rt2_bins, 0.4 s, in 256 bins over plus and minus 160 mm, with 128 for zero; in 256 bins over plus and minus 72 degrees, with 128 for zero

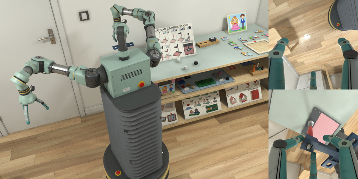R 558 -195 312, -4 0 -100, -98 18 4, 62, tips 0 -39 147, 34 20 147, -34 20 147. L 49 608 252, 0 0 -100, 0 -100 0, 142, tips 0 82 147, 71 -41 147, -71 -41 147. Base. Camera -1270 529 1216, 74 -33 -59, -45 -89 -7

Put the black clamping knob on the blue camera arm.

0 125 122 157 128 128 126 143 128 128 128 128 128 128 128 128 128 128 128 128 128 128 128 0 128 128 128 128 128 128 128 128 128 128 128 128
